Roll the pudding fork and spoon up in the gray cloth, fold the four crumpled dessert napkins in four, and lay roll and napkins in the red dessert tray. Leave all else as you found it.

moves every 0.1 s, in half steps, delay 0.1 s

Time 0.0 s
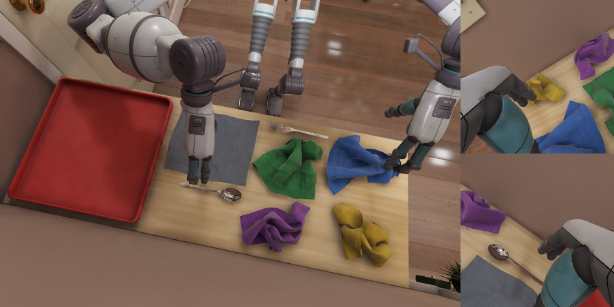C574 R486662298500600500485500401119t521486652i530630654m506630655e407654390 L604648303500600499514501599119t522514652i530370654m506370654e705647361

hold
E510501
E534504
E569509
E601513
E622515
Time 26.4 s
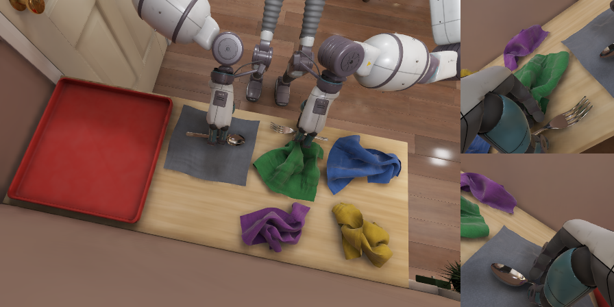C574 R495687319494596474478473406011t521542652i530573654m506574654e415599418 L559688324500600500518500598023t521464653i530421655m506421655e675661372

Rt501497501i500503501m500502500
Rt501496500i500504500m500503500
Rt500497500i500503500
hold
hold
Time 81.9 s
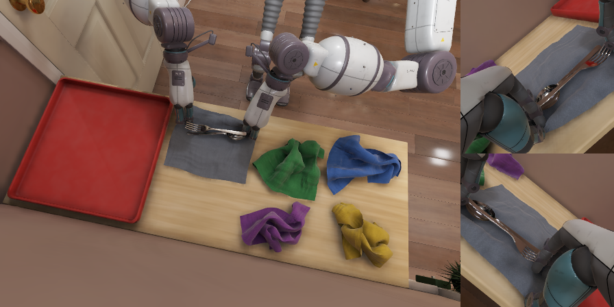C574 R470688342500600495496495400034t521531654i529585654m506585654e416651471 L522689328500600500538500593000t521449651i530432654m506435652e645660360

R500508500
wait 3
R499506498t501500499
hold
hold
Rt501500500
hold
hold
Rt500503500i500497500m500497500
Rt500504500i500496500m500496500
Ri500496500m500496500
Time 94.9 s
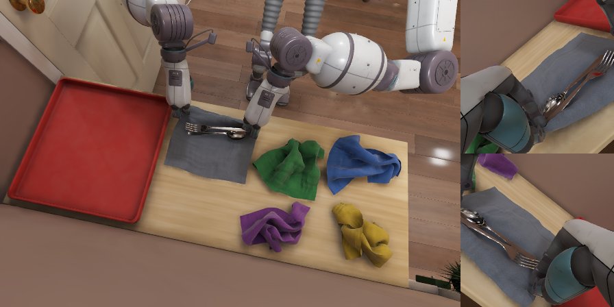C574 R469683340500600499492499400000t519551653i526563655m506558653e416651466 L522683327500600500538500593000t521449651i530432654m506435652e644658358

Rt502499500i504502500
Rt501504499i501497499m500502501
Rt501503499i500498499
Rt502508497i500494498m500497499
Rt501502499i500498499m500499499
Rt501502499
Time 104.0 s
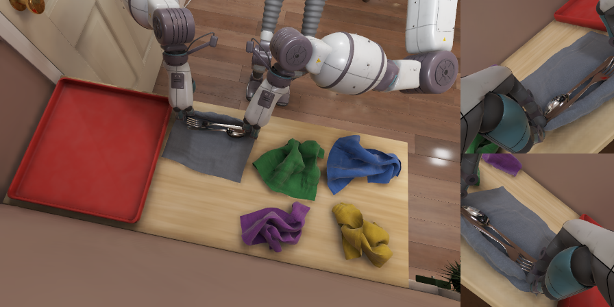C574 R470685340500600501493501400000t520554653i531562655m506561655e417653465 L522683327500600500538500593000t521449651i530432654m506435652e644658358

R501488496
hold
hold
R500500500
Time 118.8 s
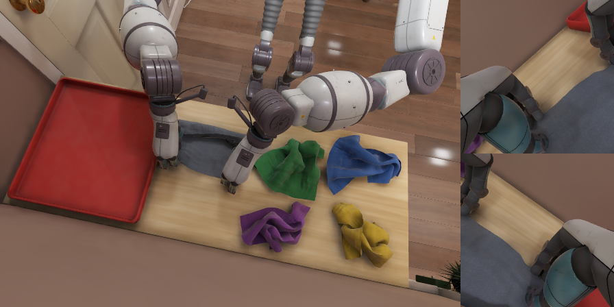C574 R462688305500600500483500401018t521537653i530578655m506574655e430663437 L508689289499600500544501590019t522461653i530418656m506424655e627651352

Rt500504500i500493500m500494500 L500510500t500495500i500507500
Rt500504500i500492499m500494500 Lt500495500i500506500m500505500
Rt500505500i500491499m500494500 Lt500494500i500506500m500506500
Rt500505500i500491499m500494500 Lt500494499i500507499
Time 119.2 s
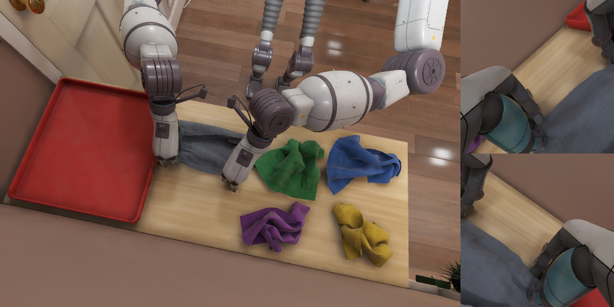C574 R462688305500600499483499401007t522543653i530574656m506567655e430663437 L508689289500600500544500590008t521457654i530427655m506430655e627651352

Rt500505500i500492499m500495499 Lt500493499i500508499m500506499
R501512502t500505500i500492499 Lt500494499i500508499m500506499
Rt500505500i500493499 L502510499t500495500m500505500
Rt500502499i500497499 Lt500495500i500505499
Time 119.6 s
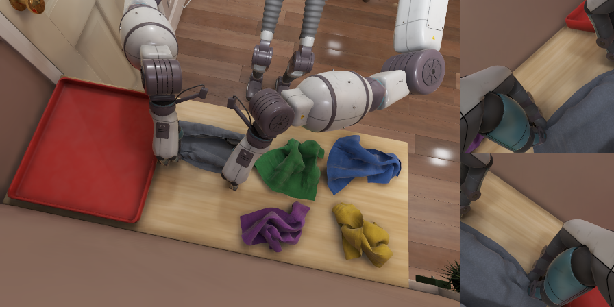C574 R462688305500600500483500401000t522548654i530566656m506561655e430663437 L508689289500600500544500590000t521451653i530435655m506437654e627651352

Rt501512496i499489496m500496498 L501512497t500494500
Rt502522492i499483494m501493497 Lt501489496i500508497m500503498
Rt503529488i499480491m501491495 Lt502479491i499514494m500507496
L501512497t503471488i499520492m501510495
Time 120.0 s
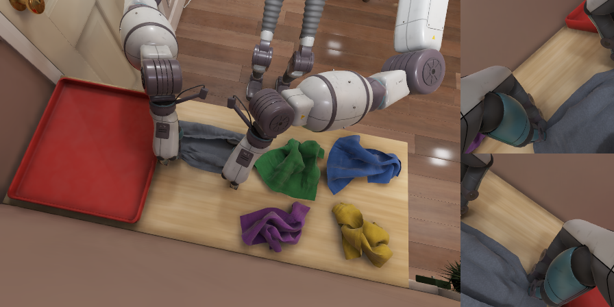C574 R462688305500600500483500401000t522548654i530564655m506560654e430663437 L508689289500600501544500590000t522449655i530436655m506438655e627651352

Rt503528489 L501510497t503471488
Rm501492496
L501510497
L501512497
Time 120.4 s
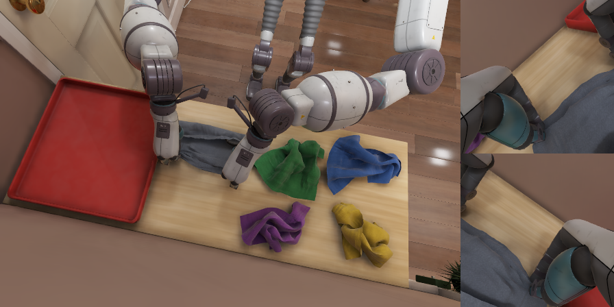C574 R462688305501600500483500401000t520549653i525565655m506560654e430663437 L508689290500600501544500590000t521450654i525437655m506440655e627651352

R497512499
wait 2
R498508501 L502506499
R498502501 L503502501
R499494503 L503494503
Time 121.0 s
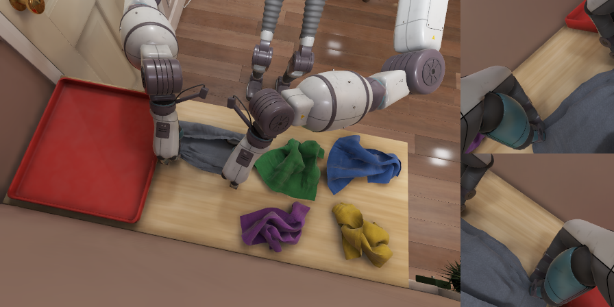C574 R462688305500600500483500401000t520549653i526565655m506560654e430663437 L508689290500600501544499590000t521450654i526437655m507440655e627651352

R499486504 L501486504
R500478506 L502478506
R500478506 L503476508
R499478504 L503478508
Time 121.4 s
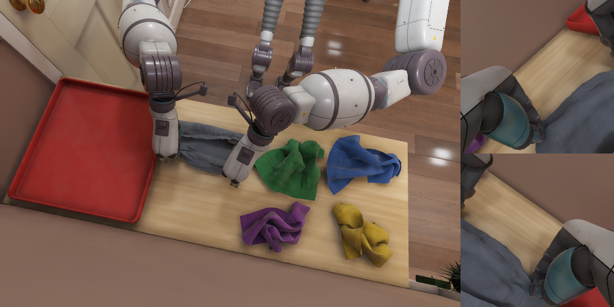C574 R462685306500600500483500401000t520549653i526565655m506560654e429662437 L509686290500600501544499590000t520450654i526437655m507440655e627650352

R499480504 L502482506
R499482504 L501484504
R499486504 L501488504
L501492502
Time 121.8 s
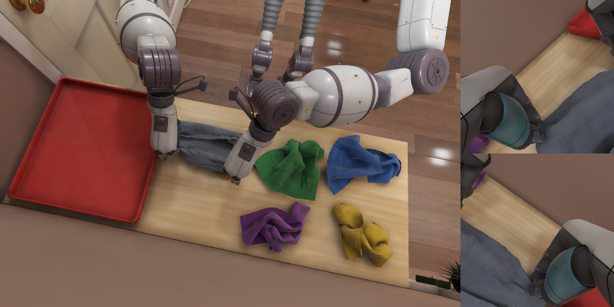C574 R462682307500600500483500401000t520549653i526565655m506560654e428661437 L509682291500600501544499590000t520450654i526437655m507440655e628649351

hold
hold
hold
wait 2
R501494504 L500494506
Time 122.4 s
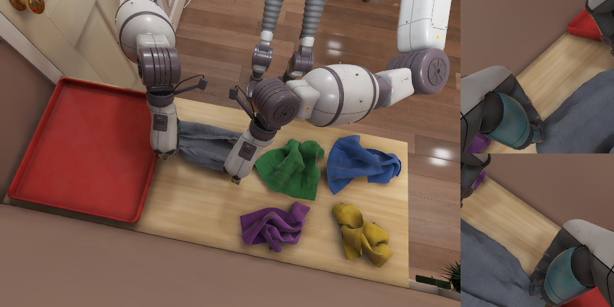C574 R462681307500600500483500401000t520549653i526565655m506560654e428661437 L509681292500600501544499590000t520450654i526437655m507440655e628649351

R501488508 L502486512
R503482514 L506478515
R504482518 L506476517
R504480518 L505476519e509488495
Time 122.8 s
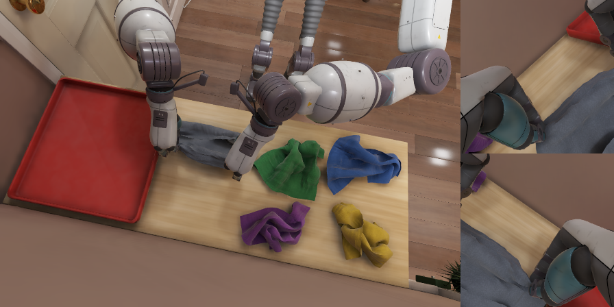C574 R463678309500600500483500401000t520549653i526565655m506560654e428660437 L510678294500600500544500590000t520450654i526437655m507440655e629648351

R504480518 L506478521
R505482519 L506478523
R506486521 L507484525
R505488524 L508486527
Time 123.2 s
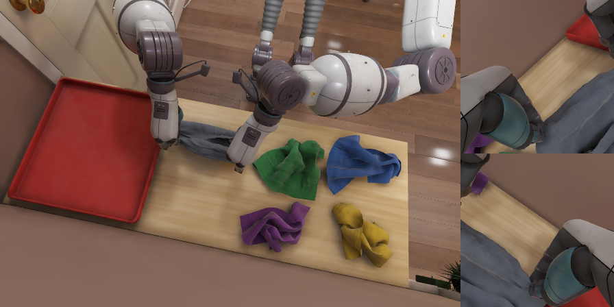C574 R464675313500600500483500401000t520549653i526565655m506560654e426659439 L511674298500600500544500590000t520450654i526437655m507440655e631647350

R505490526 L508490529
R508492527 L509492531
R508494529 L510492533
R509496531 L510494533
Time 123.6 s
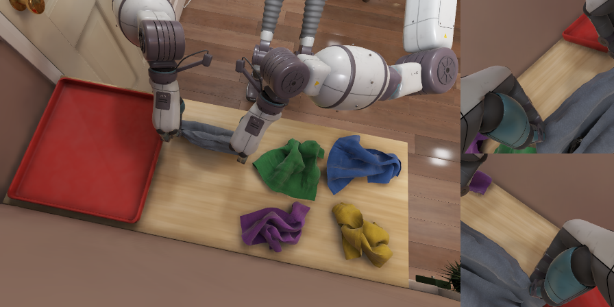C574 R465673318500600500483500401000t520549653i526565655m506560654e424658442 L513672304500600500544500590000t520450654i526437655m507440655e633647351

R507498531 L508496533
R507500530 L509502531e513502502
R506502528 L508506529
R508508527 L510508528
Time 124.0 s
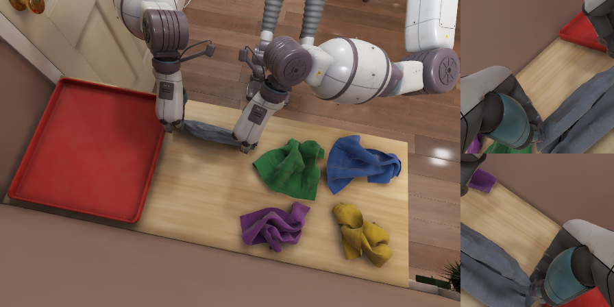C574 R467672325500600500483500401000t520549653i526565655m506560654e422657447 L514671311500600500544500590000t520450654i526437655m507440655e635649352

R508510527 L509512531
R508514527 L508516529
R507516525 L508518527
R506516523 L509518524
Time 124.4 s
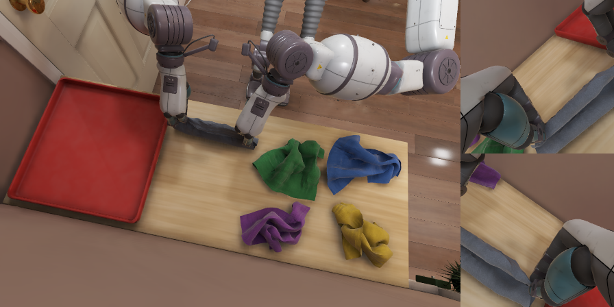C574 R468674330500600500483500401000t520549653i526565655m506560654e421657452 L516674317500600500544500590000t520450654i526437655m507440655e638651353

R506516521503500501500 L508518523
R508518521 L507520519
R507520519 L507522519
R504522518 L506526517
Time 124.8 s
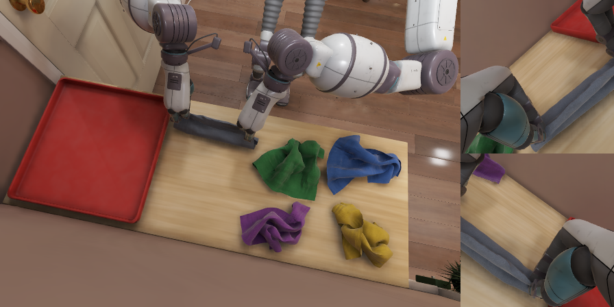C574 R470678334500600501483501401000t520549653i526565655m506560654e420657456 L517678321500600501544500590000t520450654i526437655m507440655e640654355

R502524518 L504528518
R504526516e496496523 L504526516e509508507
R504524516 L506524515
R502520512 L506520511
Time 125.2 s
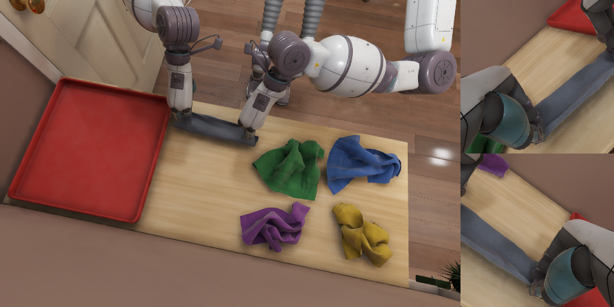C574 R470683338500600501483501401000t520549653i526565655m506560654e420657460 L518683325500600501544500590000t520450654i526437655m507440655e642657357

R503516509 L503520509
R501508504 L501510504
hold
hold
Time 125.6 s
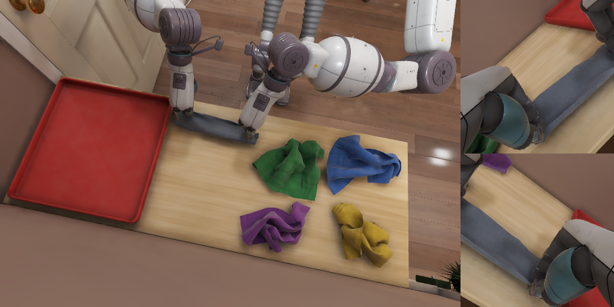C574 R471685339500600501483501401000t520549653i526565655m506560654e420657463 L519686326500600501544499590000t520450654i526437655m507440655e643658358

hold
R500504500 L500502500
R503506501 L499506503
R503508503 L499508503
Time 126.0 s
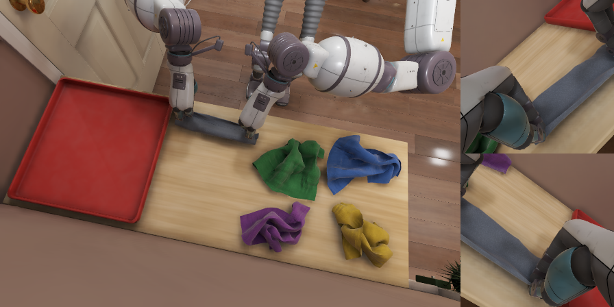C574 R471686339500600501483501401000t520549653i526565655m506560654e420657463 L519686326500600501544499590000t520450654i526437655m507440655e643658358

R503506503t504527489i503480492 L499506503t504471488i503518492
R501504504t503518493i503486495m500498498 L499502503t503480492i503512495m500502497
R501500504t502502498i503501499m500509500 L499502504t502498497i503497499m499491499
R501500504t501490499i503511499m500514500 L499500504t501511499i502488501m499483500
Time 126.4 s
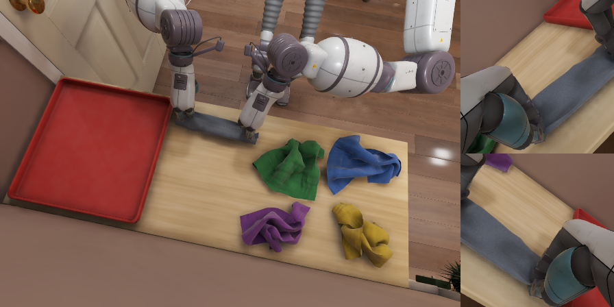C574 R471687340500600501483501401000t521549653i527565655m506561654e420657463 L519687327500600501544499590000t521449654i527436655m506438654e643659359

R501500504t501489500i502515500m500516500 L502500506t501514500i501486500m499484500
R502500506t501487501i502514500m500512501 Li501488500m500488501
R502500506t500494501i501506500 L502500506m500496501
R502500506t500499501m500502501 L502500506t500501500i501498500
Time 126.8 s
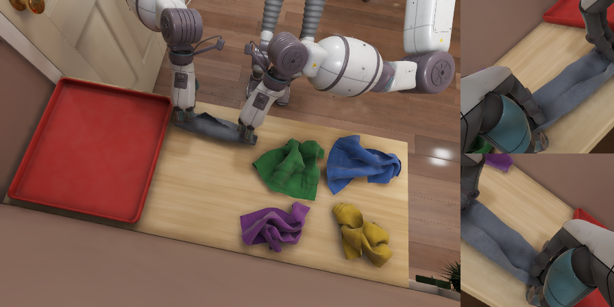C574 R472687341500600501483501401020t522537653i530579655m506577654e420657464 L519687328500600501544499590019t522462653i529423655m506422654e643659359

R502500506t499500500m500501500 L502500506t500501500i500499500
R501494508t500497500i500504500m500504500 L503496508t500504500i500496500m500496500
R501490508t500493500i500507501m500508500 L503490509t500505500i500495500
R501482508t500490500i500510500m500511500 L504484511
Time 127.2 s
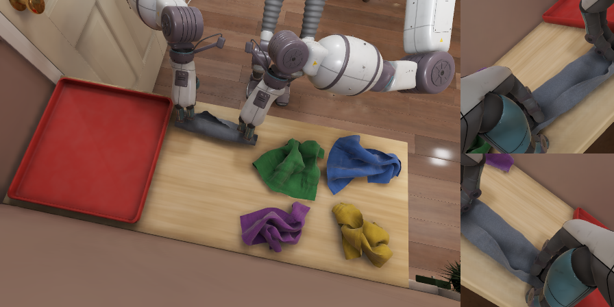C574 R472686342500600501483501401024t521535653i530581654m506581654e419657465 L519687329500600501544499590024t522464653i530420654m506420655e643660359

R502476510t500488500i500511500m500511500 L504478511m500498500
R501474508t500488500i500512500m500511500 L505476509
R500476506t500501500i500499500m500498500 L507474506t500501500i500499500m500499500
R504482499t500501500i500498500m500498500 L513474502t500504500i500496500m500496500e509484490
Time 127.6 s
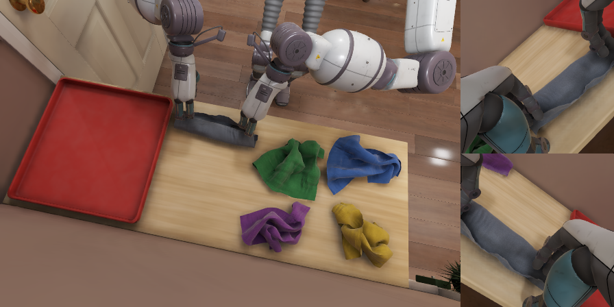C574 R472682344500600501483501401051t521522654i530594655m506594655e418654465 L520682331500600501544500590030t522467653i530417655m506417655e643659359

R508486493499502498500t500500499i499500500m500501500 L522472496
R514490486499504498500t500493500i500507500m500507500 L538470493500498500500
R518488480500504500500t500490500i500510500m500510500 L550468490500496500500
R525488474501506502500 L564466487500494500500
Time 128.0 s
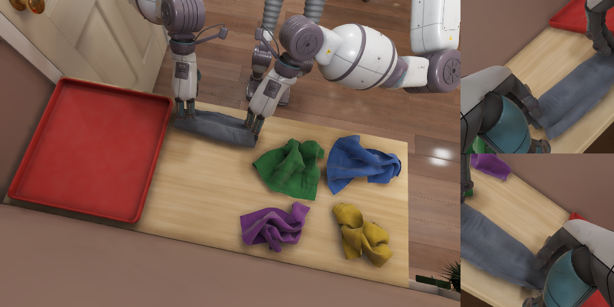C574 R474679342501600501481501402053t521521653i530595655m506595655e418655463 L526676330500600500543500590037t521471653i530413655m506413655e647656357

R529488470500506500500 L573466484500492500500e559478504
R533490467498506501500m500502500 L580466481499492498500
R534490466498506501500i500501500 L582466480501492497500
R534492466500508500500 L581468483502492499500
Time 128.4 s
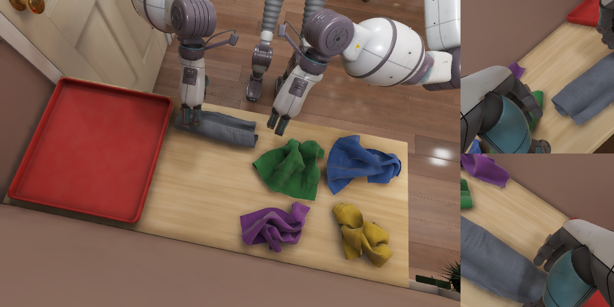C574 R480676336500600500477500403065t521515653i530601655m506601655e423660453 L541669327500600500539500592038t521471653i530413655m506413655e659652359

R533492467500508500500 L579468482500492500500e567476514
R529494468500506500500 L573472484500494500500e562474513
R526494473498506501500 L567474484500494500500
R522496479 L553480489
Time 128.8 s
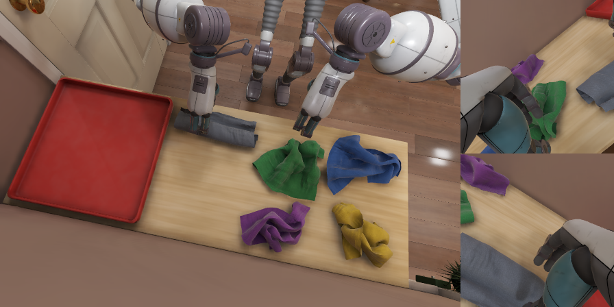C574 R486675329501600500472500404066t521515653i530601655m506601655e430665442 L556663324500600500534500594038t521471653i530413655m506413655e672648361

R517496483500504500500 L540484492499496498500
L521492494
L508496497
R500500500 L500500500
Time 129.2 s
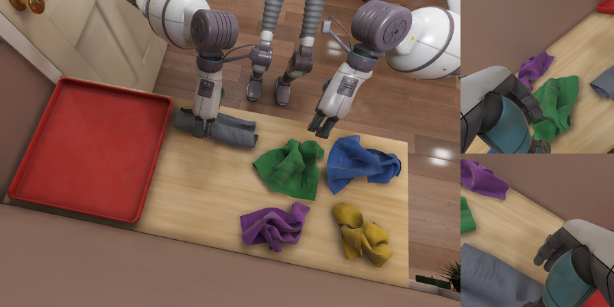C574 R489674327501600500470500405066t521515653i530601655m506601655e433667437 L563660322500600500532500595038t521471653i530413655m506413655e679645364

hold
hold
R507508495498498501500
R514518491499496503500
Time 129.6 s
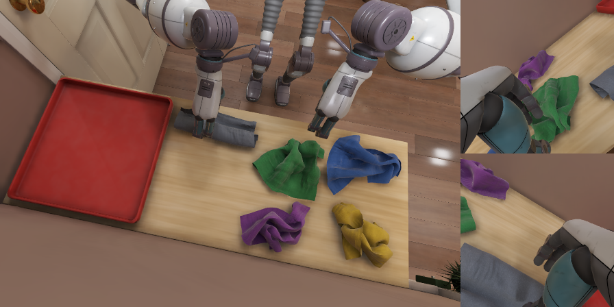C574 R489674327501600500470500405066t521515653i530601655m506601655e433667437 L563660322500600500532500595038t521471653i530413655m506413655e679645364

R520526486501496502500
R520526486501496502500
R519526487500496500500
R516526490
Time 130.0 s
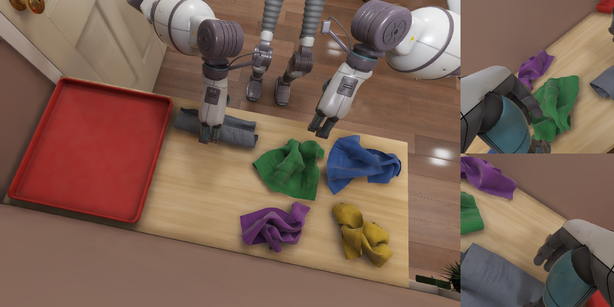C574 R493679324499600500473500404066t521515653i530601655m506601655e436669435 L563660322500600500532500595038t521471653i530413655m506413655e679645364

R511522494
R505520496
R502520499
R500520500
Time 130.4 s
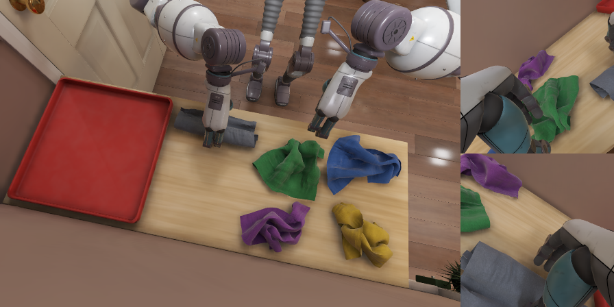C574 R495683323500600500474500404066t521515653i530601655m506601655e437671435 L563660322500600500532500595038t521471653i530413655m506413655e679645364

R500518500
R502514499
R502512499
R502508499
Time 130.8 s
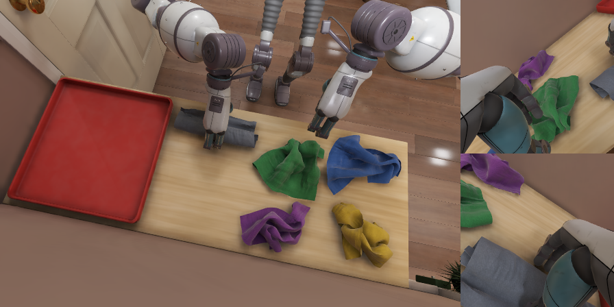C574 R495687323500600500474500404066t521515653i530601655m506601655e438672436 L563660322500600500532500595038t521471653i530413655m506413655e679645364

R500504500
R500502500
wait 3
Rt500504500i500497500m500496500
Rt500505500i500495500m500495500
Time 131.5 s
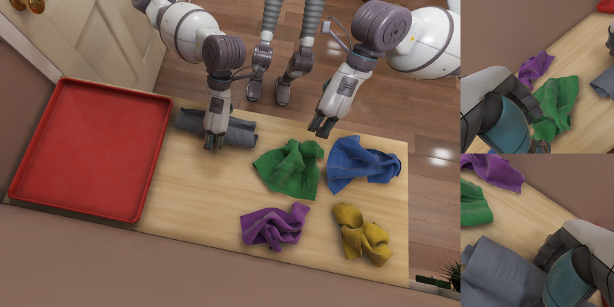C574 R495688323500600500474500404066t521515653i530601655m506601655e438673437 L563660322500600500532500595038t521471653i530413655m506413655e679645364

Rt500505500m500495500
Rt500504500i500495500m500495500
Rt500504500i500495500m500495500
Rt500504500i500495500m500495500
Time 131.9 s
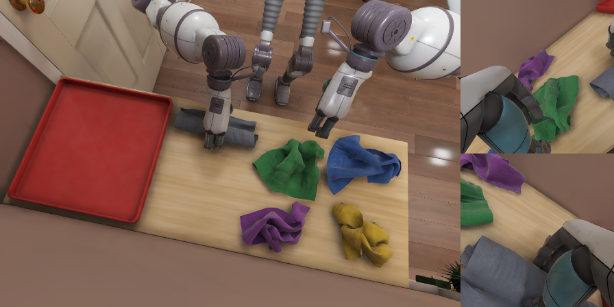C574 R495688323500600500474500404055t521520653i530596655m506596655e438673437 L563660322500600500532500595038t521471653i530413655m506413655e679645364

Rt500504500i500495500m500495500
Rt500504500i500495500m500495500
Rt500504500i500495500m500495500
Rt500505500i500495500m500495500
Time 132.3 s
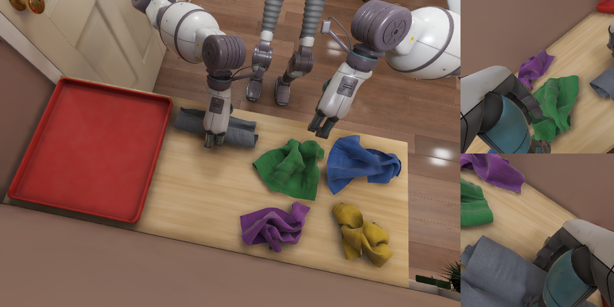C574 R495688323500600500474500404043t522525653i530589655m506589655e438673437 L563660322500600500532500595038t521471653i530413655m506413655e679645364

Rt500505500i500494500m500495500
Rt500505500i500495500m500495500
Rt500505500i500494500m500495500
Rt500505500i500494500m500495500
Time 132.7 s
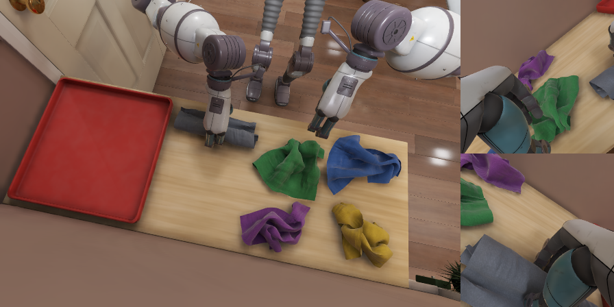C574 R495688323500600500474500404033t522530654i530583655m506583655e438673437 L563660322500600500532500595038t521471653i530413655m506413655e679645364

Rt500505500i500494500m500494500
Rt500505500i500494500m500494500
Rt500506500i500494500m500494500
Rt500506500i500494500m500494500
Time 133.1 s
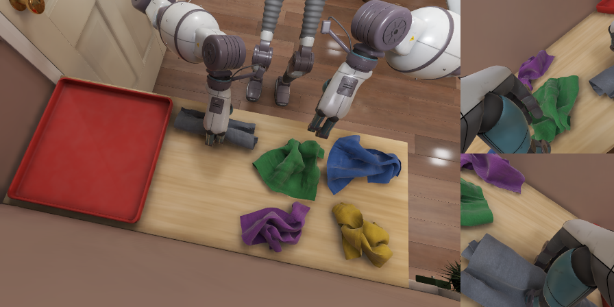C574 R495688323500600500474500404022t522535654i530576655m506577655e438673437 L563660322500600500532500595038t521471653i530413655m506413655e679645364

Rt500506499i500494499m500494499
Rt500507499i500494499m500493499
Rt500507499i500494500m500493499
hold
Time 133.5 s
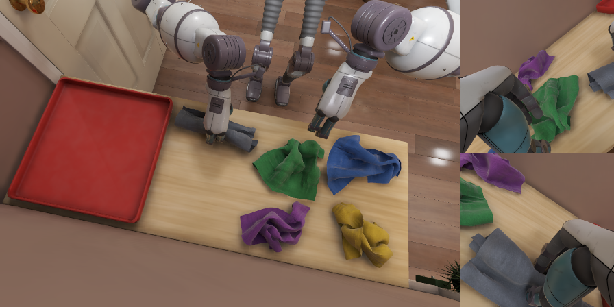C574 R495688323500600500474500403010t522539654i530570655m506571655e438673437 L563660322500600500532500595038t521471653i530413655m506413655e679645364

Rt500501499i500494499m500494499
Ri500491498m500493499
Ri500496499m500493499
Rm500493499
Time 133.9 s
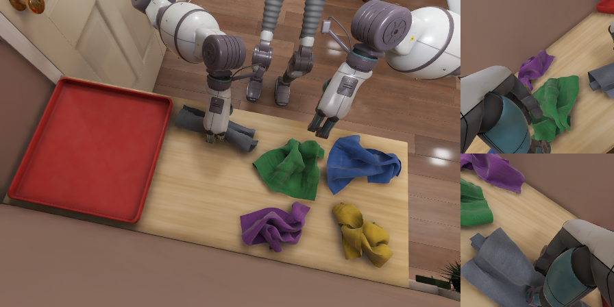C574 R495688323500600500474500404009t522537654i530567655m506567655e438673437 L563660322500600500532500595038t521471653i530413655m506413655e679645364

Rt500512498i499494498m500497498
Rt501519495i499489496m501495496
Rt502525493i499485494m501493495
Rt502525493
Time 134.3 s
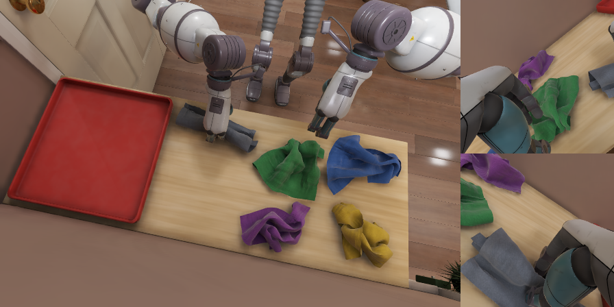C574 R495688323500600500474500403008t521537654i530566655m505566655e438673437 L563660322500600500532500595038t521471653i530413655m506413655e679645364

Rt501517495i500490496m500495498
Rt501512497i500493497m500497499
Rt500507499i500496499m500498500
Rt500506499
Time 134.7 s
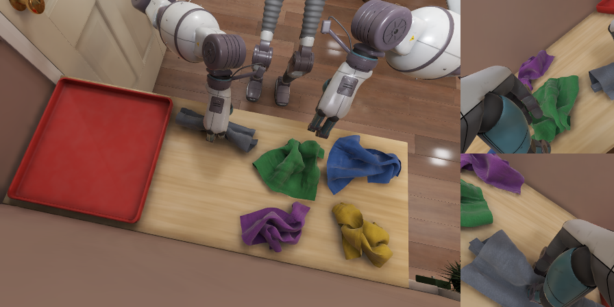C574 R495687323500600500474500404000t522544653i530563654m506562653e438673437 L563660322500600500532500595038t521471653i530413655m506413655e679645364

Rt500507498i499494498
Rt500509497i499492497m500497499
Rt501510497i499491497
Rt501511497
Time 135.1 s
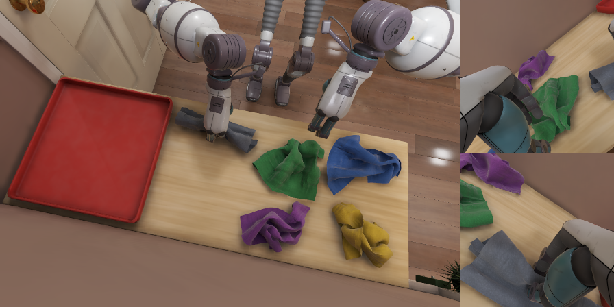C574 R495687323500600500474500403000t522544653i530563655m506562654e438673436 L563660322500600500532500595038t521471653i530413655m506413655e679645364

Rt501512497i500491497m501496499
Rt501513496i500490496m501496498
Rt501515496i500489496
Rm500495498
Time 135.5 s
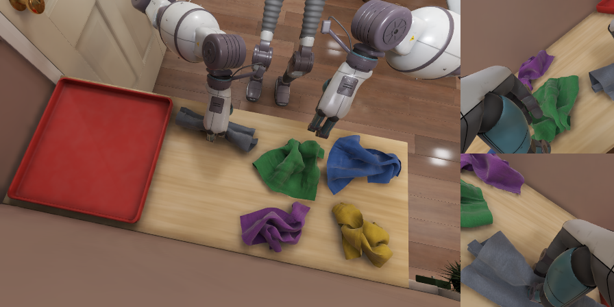C574 R495687323500600500474500403000t522544653i530563655m506562654e438673436 L563660322500600500532500595038t521471653i530413655m506413655e679645364

Rt501517495i499488495m500495498
Rt501518494i499487495
Rt502519494m500494498
Rt502520493i498486494m501494497
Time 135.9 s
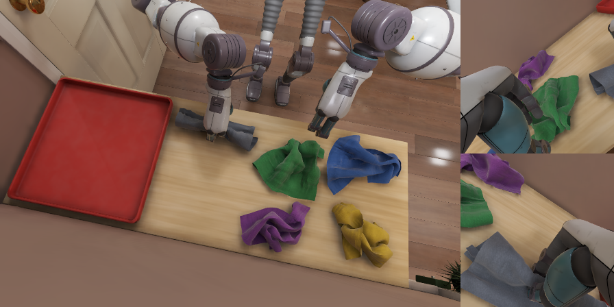C574 R495687323500600500474500403000t521544653i531562655m506561654e438672436 L563660322500600500532500595038t521471653i530413655m506413655e679645364

Ri498486494
Rt502521493m501494497
Ri499485494
hold
